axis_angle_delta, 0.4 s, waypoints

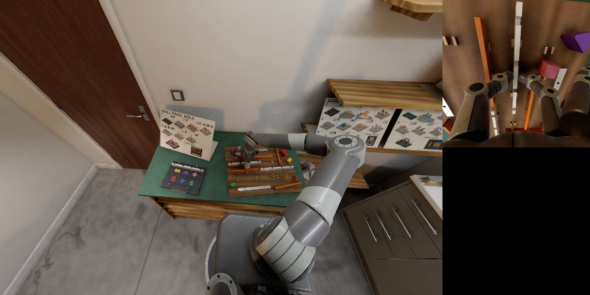R 578 49 900, 9 2 -100, 98 16 10, 6, tips 0 -17 176, 30 122 160, 0 12 179, -30 122 160. Base. Camera 14 164 1792, 60 6 -79, 9 -100 0

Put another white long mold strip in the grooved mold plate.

position: 0.0 0.1 0.5; gripper: 0.0; thumb: 0.0 1.9 -0.9; index: 0.0 -0.4 0.4; middle: 0.0 -3.1 -1.7; ring: 0.0 -0.4 0.4
base: 0.0 0.0 0.0
